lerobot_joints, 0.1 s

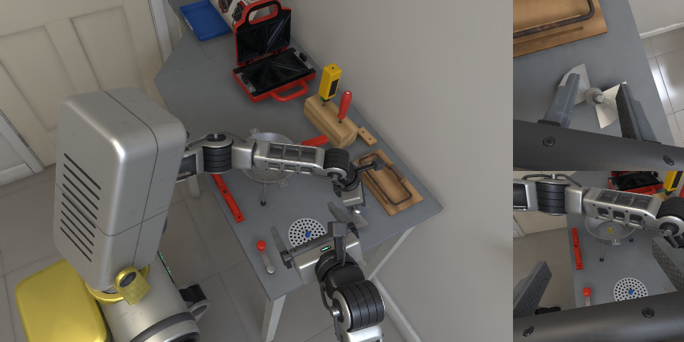R joints 52 42 -17 127 -82 78 -14, 374 -78 1149, 24 87 -43, 97 -19 16, 110. L joints 73 2 -68 51 -122 63 10, 649 -31 895, 44 -29 -85, -56 -83 0, 41. Torso joints 383. Base. Camera 108 -298 1815, 31 46 -83, 84 -54 2
{"right_j1.pos": 52.2, "right_j2.pos": 41.5, "right_j3.pos": -16.6, "right_j4.pos": 127.5, "right_j5.pos": -82.0, "right_j6.pos": 77.8, "right_j7.pos": -14.1, "right_grip.pos": 100, "left_j1.pos": 73.2, "left_j2.pos": 2.4, "left_j3.pos": -68.1, "left_j4.pos": 50.5, "left_j5.pos": -122.1, "left_j6.pos": 63.4, "left_j7.pos": 10.5, "left_grip.pos": 37, "t1.pos": 382.6, "forward.pos": 0.0, "left.pos": 0.0, "turn_left.pos": 0.0}

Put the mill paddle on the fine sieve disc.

{"right_j1.pos": 52.2, "right_j2.pos": 41.5, "right_j3.pos": -16.6, "right_j4.pos": 127.5, "right_j5.pos": -82.0, "right_j6.pos": 77.8, "right_j7.pos": -14.1, "right_grip.pos": 100, "left_j1.pos": 71.6, "left_j2.pos": 2.1, "left_j3.pos": -68.7, "left_j4.pos": 49.3, "left_j5.pos": -122.7, "left_j6.pos": 61.1, "left_j7.pos": 10.0, "left_grip.pos": 37, "t1.pos": 382.7, "forward.pos": -0.1, "left.pos": 0.0, "turn_left.pos": 0.0}
